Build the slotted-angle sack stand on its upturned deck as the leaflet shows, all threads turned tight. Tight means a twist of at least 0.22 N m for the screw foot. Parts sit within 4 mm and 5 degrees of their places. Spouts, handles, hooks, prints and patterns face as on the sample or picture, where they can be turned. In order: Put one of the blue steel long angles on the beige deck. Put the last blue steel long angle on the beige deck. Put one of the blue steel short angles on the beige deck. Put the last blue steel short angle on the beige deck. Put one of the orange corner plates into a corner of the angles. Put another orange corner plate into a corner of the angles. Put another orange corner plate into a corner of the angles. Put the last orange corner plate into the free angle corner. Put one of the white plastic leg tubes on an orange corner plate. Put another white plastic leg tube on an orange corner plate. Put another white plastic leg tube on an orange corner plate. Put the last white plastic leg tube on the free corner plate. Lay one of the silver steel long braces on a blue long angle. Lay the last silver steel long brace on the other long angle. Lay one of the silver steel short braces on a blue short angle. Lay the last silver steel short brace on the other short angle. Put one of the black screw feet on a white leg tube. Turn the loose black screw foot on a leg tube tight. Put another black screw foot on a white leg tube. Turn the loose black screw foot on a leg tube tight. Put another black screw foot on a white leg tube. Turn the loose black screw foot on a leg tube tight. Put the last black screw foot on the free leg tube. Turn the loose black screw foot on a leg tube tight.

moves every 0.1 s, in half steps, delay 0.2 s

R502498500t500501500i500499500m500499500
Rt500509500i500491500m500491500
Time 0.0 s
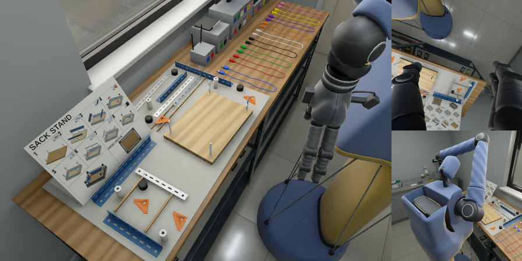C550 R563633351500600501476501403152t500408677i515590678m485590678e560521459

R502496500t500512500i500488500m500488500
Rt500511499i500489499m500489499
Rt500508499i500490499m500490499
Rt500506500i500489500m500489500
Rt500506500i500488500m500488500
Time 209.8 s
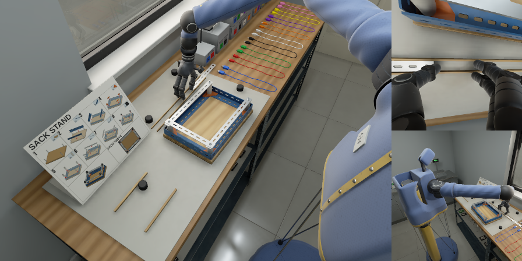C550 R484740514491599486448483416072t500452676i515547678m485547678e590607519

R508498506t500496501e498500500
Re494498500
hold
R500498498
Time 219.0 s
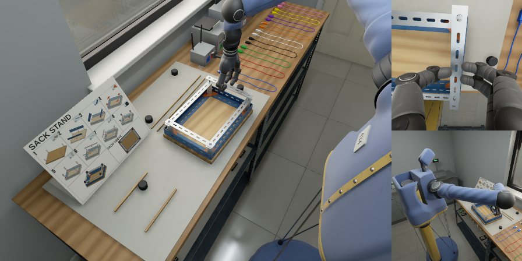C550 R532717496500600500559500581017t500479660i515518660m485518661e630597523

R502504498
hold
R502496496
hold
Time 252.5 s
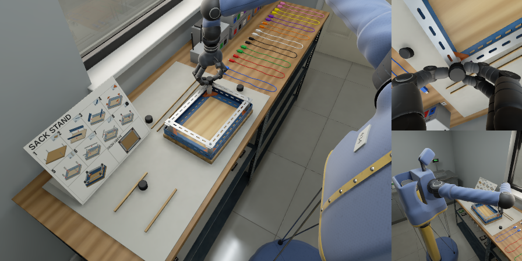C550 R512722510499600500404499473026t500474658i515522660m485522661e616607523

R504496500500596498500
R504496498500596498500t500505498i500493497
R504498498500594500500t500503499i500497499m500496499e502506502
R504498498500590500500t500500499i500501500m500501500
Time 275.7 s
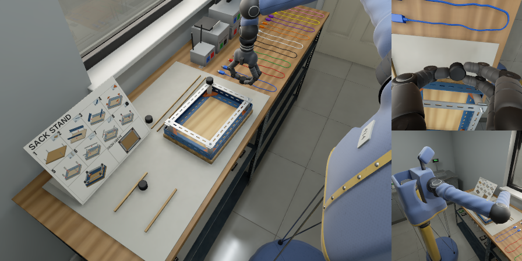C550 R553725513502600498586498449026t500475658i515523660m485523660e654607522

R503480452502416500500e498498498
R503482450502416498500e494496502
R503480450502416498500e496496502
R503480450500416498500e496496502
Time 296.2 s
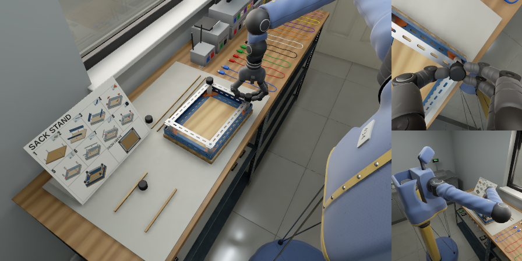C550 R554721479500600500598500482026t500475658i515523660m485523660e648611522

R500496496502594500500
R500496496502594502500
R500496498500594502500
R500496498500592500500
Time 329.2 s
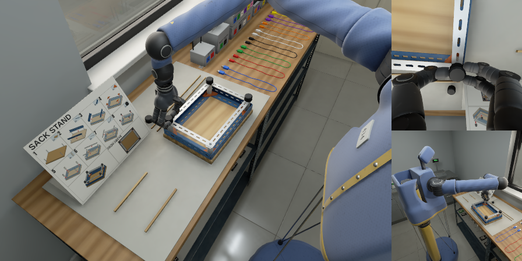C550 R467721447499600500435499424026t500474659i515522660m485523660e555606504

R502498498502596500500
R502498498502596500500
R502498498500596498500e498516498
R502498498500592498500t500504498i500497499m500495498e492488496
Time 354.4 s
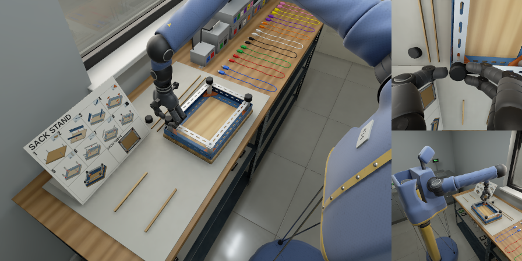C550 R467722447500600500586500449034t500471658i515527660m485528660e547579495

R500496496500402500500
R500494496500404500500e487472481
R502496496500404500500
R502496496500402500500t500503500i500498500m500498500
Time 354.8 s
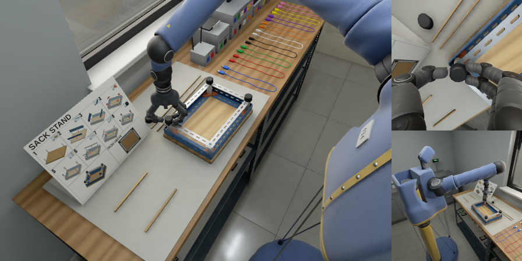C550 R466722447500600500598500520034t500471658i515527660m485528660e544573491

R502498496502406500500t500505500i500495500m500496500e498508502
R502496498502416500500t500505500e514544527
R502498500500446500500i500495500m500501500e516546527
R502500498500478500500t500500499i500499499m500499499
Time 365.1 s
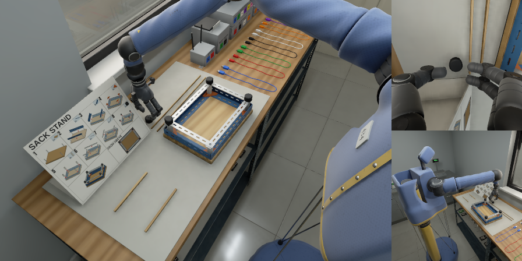C550 R440736470505600496578493438040t500468659i515530660m485530660e532597486

R500526496i500495500m500495500
R502510496i500495500m500495500
Rt500497500i500495500m500500501
Rt500500499i500498499m500498499
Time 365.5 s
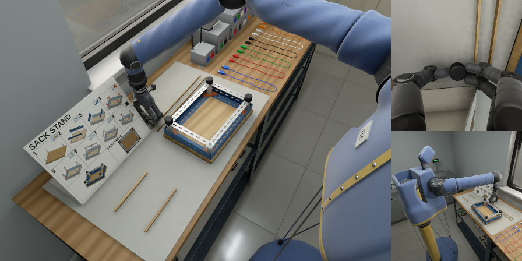C550 R440745471505600497578494438030t500473659i515526660m485526660e530604485

Rt500507496i500495497m500494497
Rt500510495i500494496m500492496
Rt500507497i500496498m500495498
Rt500507497i500494498m500494498
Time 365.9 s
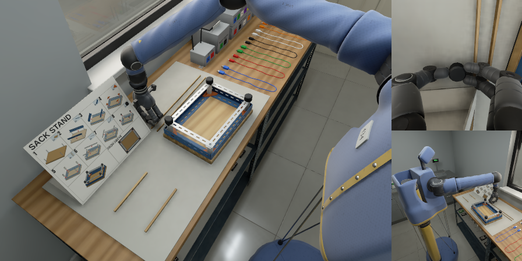C550 R440746471505600497578494438027t500474657i515523659m485524659e531604485

Ri500494497
Rt500510496i500491497m500491497
hold
R500494498t500511496m500490497
R500484498i500490496m500490496
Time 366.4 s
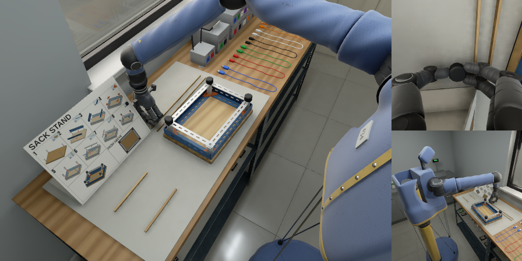C550 R440746471505600497578494438026t500474657i515523660m485523659e531604485

R500466498
R502438496t500512495m500489495
R502416496i500489495e506454502
R502402496500498500500t500513494m500488495e506444500
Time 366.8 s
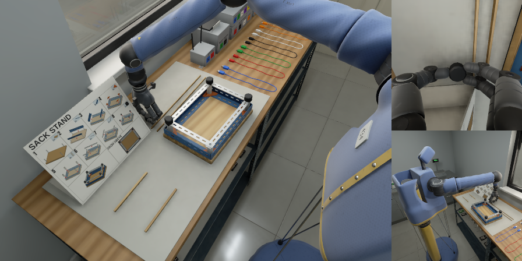C550 R440741471505600497578494438026t500475658i515523660m485523660e531602485

R506402494500494500500t500514493i500488494
R517410487500482500500m500487494
R527422476498466500500
R542440462498448500500t500514494
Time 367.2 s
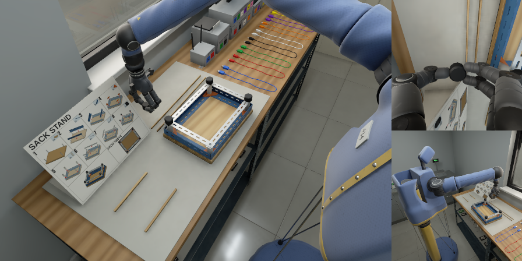C550 R441721470504600497581495441026t500475658i515523660m485523660e535589488

R559458453500432502500
R565476446500422502500e537480524
R567488444498418502500e533494524
R567496446498418502500e527488516
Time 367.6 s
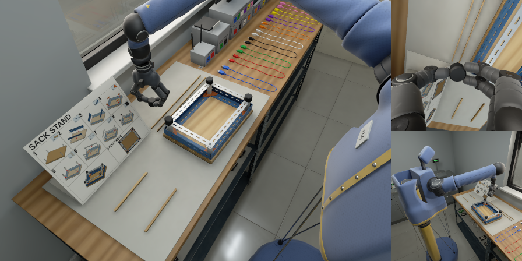C550 R449711463504600498596496473026t500475658i515523660m485523660e542578491

R567496446500418502500e521480509
R568496442500418502500e520478507
R567496444500420500500e523504517
R567496444500420500500e523514519
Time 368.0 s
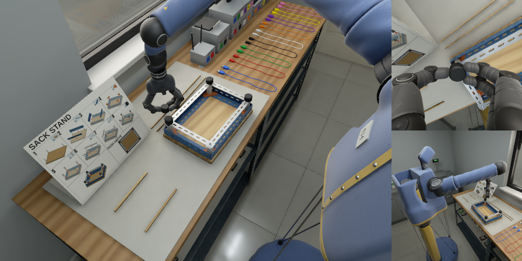C550 R464709452502600500594498535026t500475658i515523660m485523660e549573495

R569498446500418500500e517498511
R567496444502418500500e512484503
R567496444502418500500e508484500
R567496444502418500500e511512511
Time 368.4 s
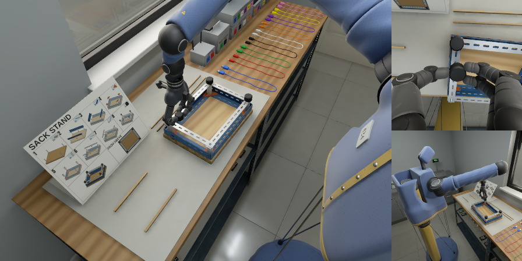C550 R481709439500600501549499587026t500475658i515523660m485523660e554572498

R567496444502418498500e511522515
R569500448502420498500e504512504
R563498450502424498500e498496498
R557498451502432498500e492494494
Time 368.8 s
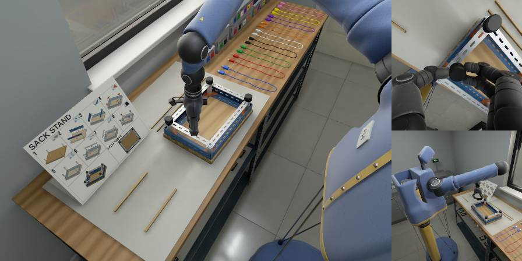C550 R495709427498600503488497599026t500475658i515523660m485523660e556572499

R546504459502444498500e490500493
R534516470502458498500
R525528479502472498500
R515530489500486498500
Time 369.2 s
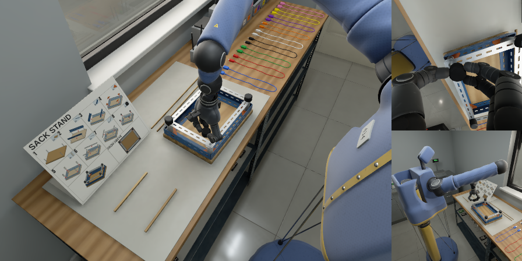C550 R507710419497600504444495582026t500475658i515523660m485523660e554570497

R506524496
R500512498
hold
R502496496500500502500
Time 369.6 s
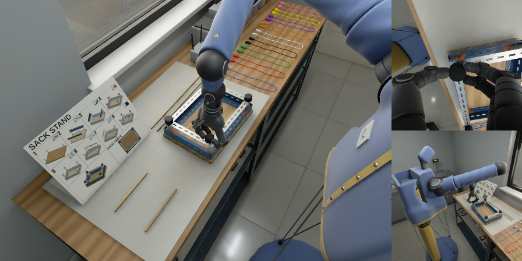C550 R509716417498600504436495577026t500475658i515523660m485523660e551574496

hold
hold
hold
hold
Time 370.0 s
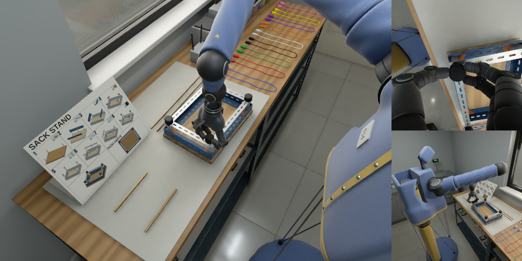C550 R509716417497600504436495577026t500475658i515523660m485523660e551575497

hold
R502498496
R502502496
R504506496
R504506496
R502506498
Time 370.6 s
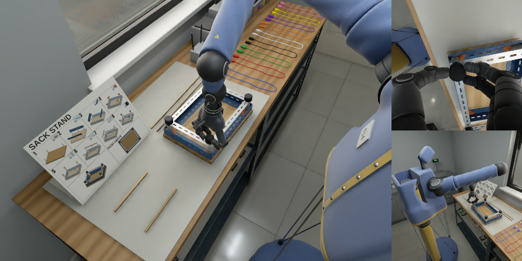C550 R509717417497600504436495577026t500475658i515523660m485523660e551575497

R500504498
R500504498
R500504496
R502506496
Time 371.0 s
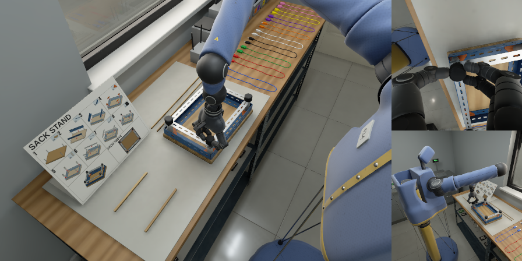C550 R510719417497600504436495577026t500475658i515523660m485523660e550577497

R502506496
R502508498
hold
hold
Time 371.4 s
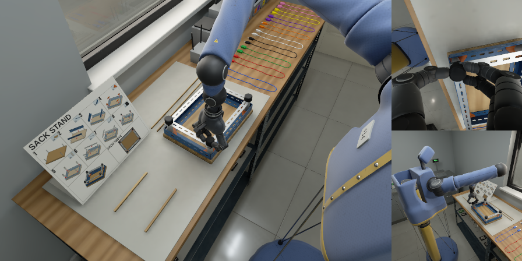C550 R510720417497600504436495577026t500475658i515522660m485523660e550578497

hold
R500498500
R500500500
R500498498
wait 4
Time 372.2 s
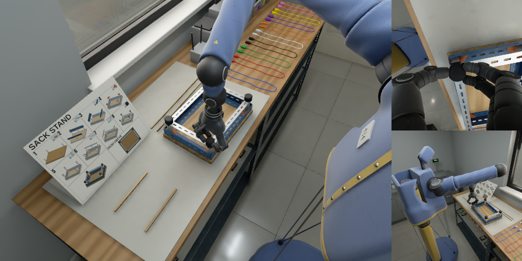C550 R510721416497600504436495577026t500474658i515522660m485523660e549578497

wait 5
R500498498500532498500
R500498498498564498500t500513495m500488495
R500498500496584498500t500512495i500489495m500489495e510512509
R500498500496594500500t500511495i500490495
R500498500496598500500i500491496m500490496
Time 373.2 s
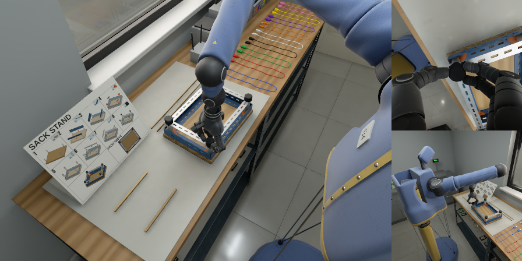C550 R510721416498600504449495586026t500474658i515522660m485523660e549580497

R500498500496598500500e517518515
R500498498496598502500t500511496
R500498498498600502500m500491496
R500498498498598502500i500492496e521518515
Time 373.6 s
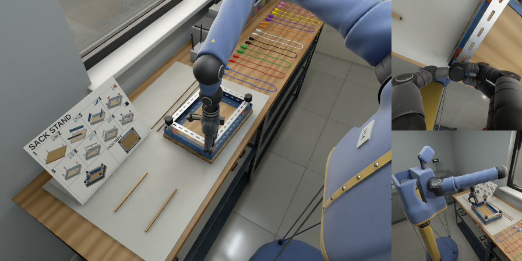C550 R510721417501600502516498599026t500474659i515522660m485523660e551582499

R500498498498596502500
R500498498498594502500e514514509
R500498498500594500500
R500498498500592500500
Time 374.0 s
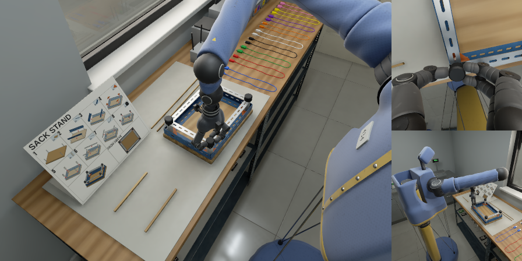C550 R510721417501600500584499554026t500474659i515522660m485523660e554586501

R502498498500592502500e513512511
R502498500500594502500
R502498498500594500500
R502498498500594500500e510514507
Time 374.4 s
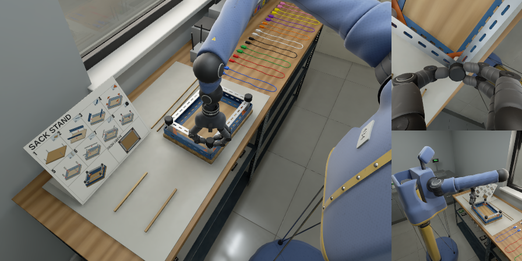C550 R510721417501600500599499487026t500474659i515522660m485523660e555588502

R502498498502592502500
R502498498502592502500
R502498498500594500500e508512506
R502498498500594500500
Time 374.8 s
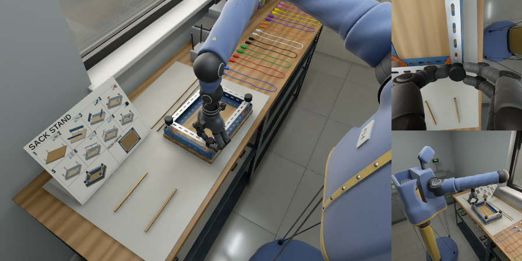C550 R510721417501600500573499431026t500474659i515522660m485523660e555590503

R500500498502592500500
R502498498502592500500e506512502
R500498498502594500500
R500498498502594500500e506508506
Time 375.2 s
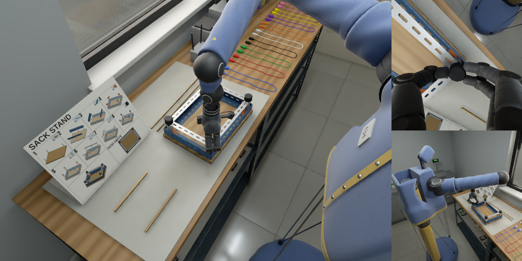C550 R510721417501600500502500400026t500474659i515523660m485524660e556593504

R500500498502594500500
R500500498502594500500
R500498498500592500500e508510504
R500498498500592500500t500510494i500492497m500491496
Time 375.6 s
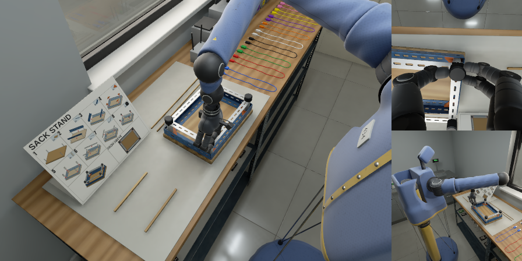C550 R510721417500600500443500418026t500474659i515523660m485524660e556595504

R500498498502590500500t500505498i500496499m500496499
R500498498502584498500t500499500i500501500m500501500e504508502
R500498498500556498500t500498500i500502500m500502500
R502498498500524500500t500497500i500503500m500504500
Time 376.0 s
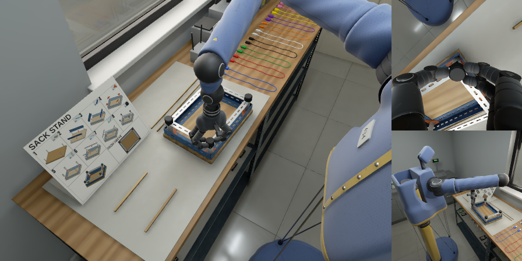C550 R510721417500600500402500482027t500474659i515523660m485523660e557597505

Ri500503500
hold
R500498498500498500500
R500498498500476500500i500501500
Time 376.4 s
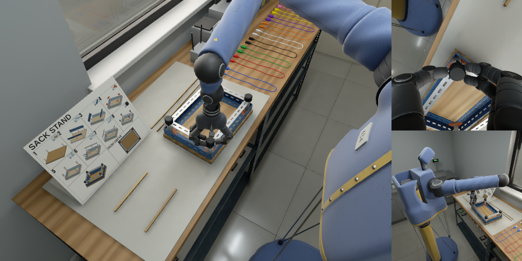C550 R510721417500600500400500508033t500471659i515525660m485526660e558597505

R502498498500444500500t500500499i500501500
R502498498500420500500e504494502
R500498498500410500500
R500496498500406500500
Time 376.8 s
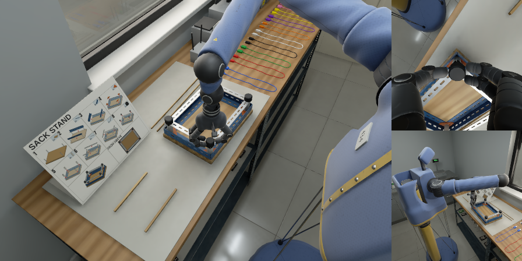C550 R510721417500600500401500488034t500470659i515527660m485527660e558597505

R500498498500404500500e502494498
R500496498500404500500
R500496498502404500500e500490500
R500496498500404500500
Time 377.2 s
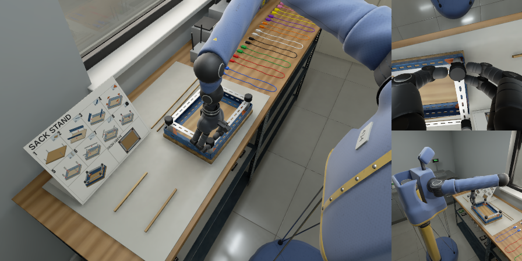C550 R510721417501600500426500433034t500471659i515527660m485527660e557595504

R500498498500404500500e502492500
R500498498500404500500
R500496496500404500500e500490498
R500498496500404500500
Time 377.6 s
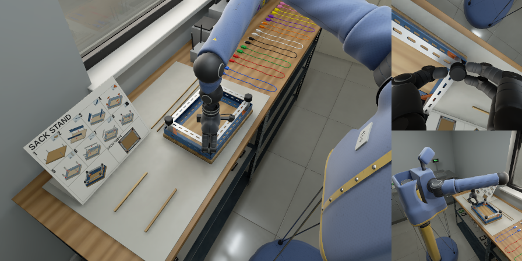C550 R510721417501600500490500400034t500471659i515527660m485527660e557593504

R500498496500404500500e502492500
R500498496500404500500
R500496496500404500500e502492502
R500496496500404500500
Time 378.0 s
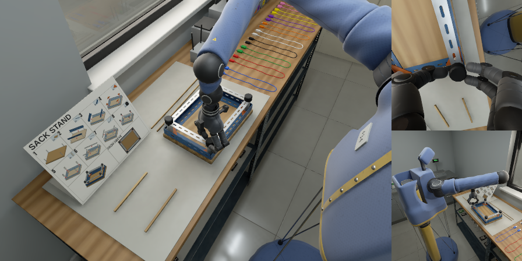C550 R509721417501600500559499419034t500471659i515527660m485527660e556591503

R500498496500404500500e502490502
R502500498500404500500
R502496498500404502500e504490498
R502496496500404500500
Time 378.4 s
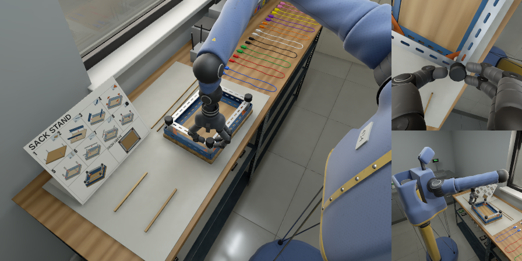C550 R509721417501600500599499489034t500471659i515527660m485527660e555589502

R502496496500404500500
R500496496500404500500e502492500
R502498496500404500500
R502498496500404500500e500490498
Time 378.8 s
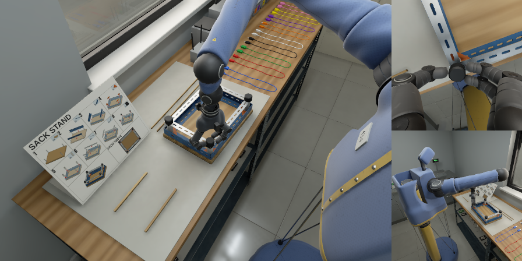C550 R509721417501600500582500558034t500471659i515527660m485527660e554586501

R502498496500404500500
R502498496500404500500e502490500
R502498498500404500500
R502496498500404500500
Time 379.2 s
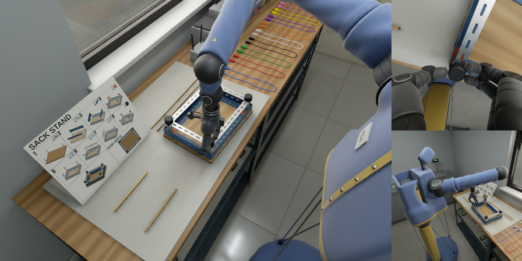C550 R510721417501600500522500598034t500471659i515527660m485527660e553584500

R502496498500406500500t500505500i500495500m500495500e502490498
R502498498500410500500
R500498498500422500500t500501500i500495500m500495500
R502498498500456500500t500499500i500495500m500495500
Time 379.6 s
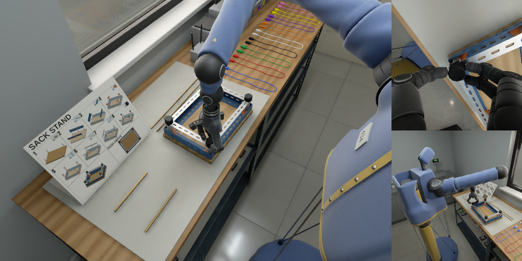C550 R510721417501600500451500587033t500471659i515526660m485526660e553581499

R502498498500494500500t500501499i500499500m500499500
R500498498500534500500t500505498i500498499m500498499e504502504
R500498496500566500500t500508497i500496498m500497498
R500498496500584500500t500508497i500496498m500496498
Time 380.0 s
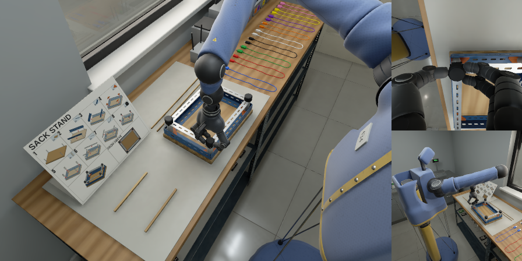C550 R510721417500600500425500566028t500472659i515522660m485522660e553580499

R500498498500592500500t500509497i500494498m500494498e510514509
R500498498500594500500t500508497
R500496498500594500500
R500498498500594500500i500494497e508512506
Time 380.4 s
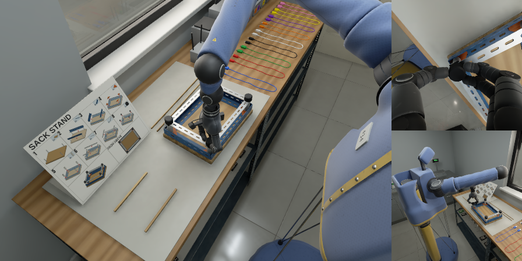C550 R510721417501600500474500596026t500474659i515522660m485522660e553582499

R500498498500592500500
R498498498500592500500
R498498498500594500500e508514508
R498498498500594500500
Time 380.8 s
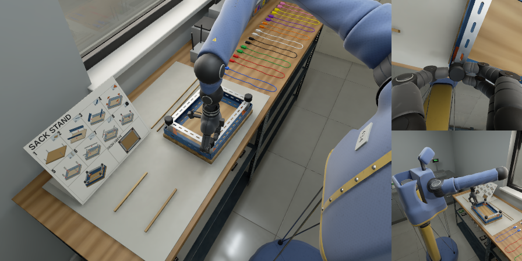C550 R510721417501600500543500590026t500474659i515522660m485522660e554584500

R498498498500594500500
R500498500502594500500e508512506
R500498500502594500500
R500498500500594502500e512510507
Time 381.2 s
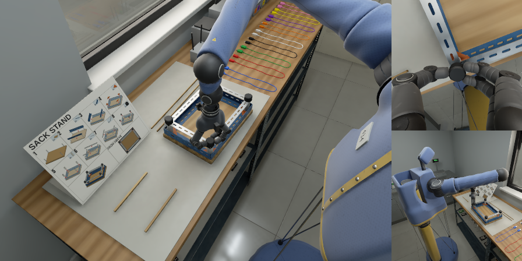C550 R509721417501600500591499540026t500474659i515522660m485523660e554587501

R500498500500592502500
R500498500500592500500i500493497m500492497
R500498500500594500500e510512509
R500498500502594500500
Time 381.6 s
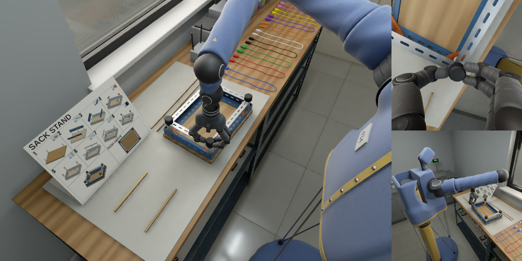C550 R509721417500600500596500471026t500474659i515523660m485523660e555589502

R500498500502594500500
R500498500500594502500e512512507
R502498500500592502500
R502498500502592500500
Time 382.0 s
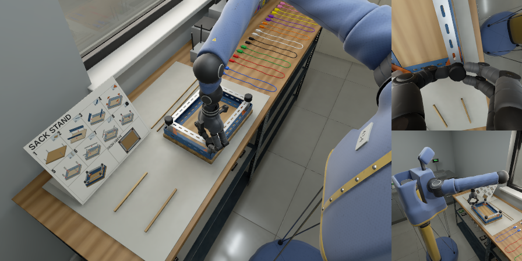C550 R510721417501600500553499415026t500475659i515523660m485523661e556592503

R500498498502594500500e502510502
R500498498502594500500
R500498498500594500500
R502498498500594500500e508508506
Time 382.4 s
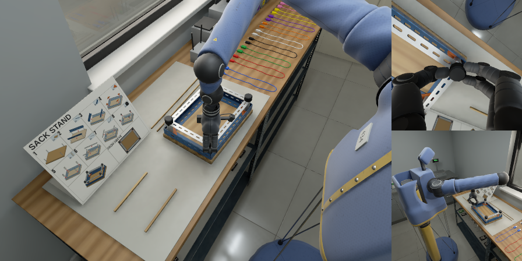C550 R510721417500600500486500401026t500475659i515523660m485523661e557594504

R502498500502594500500
R500498498502592500500
R500498498500592500500e508510504
R502498498500592500500t500504498i500495498m500495498
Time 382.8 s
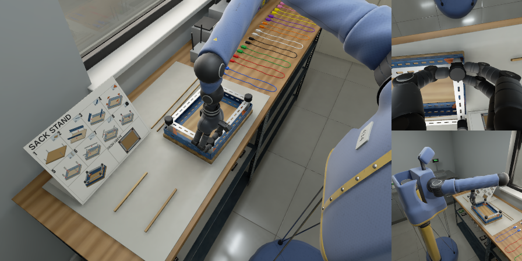C550 R510721417500600500430500428026t500475659i515523660m485523661e557595504

R502498498500588498500t500501500i500499500m500499500
R500498498500572498500t500499500i500501500m500501500
R502498498500538500500t500498500i500503500m500503500
R502498498500512500500t500497500i500505500m500504500
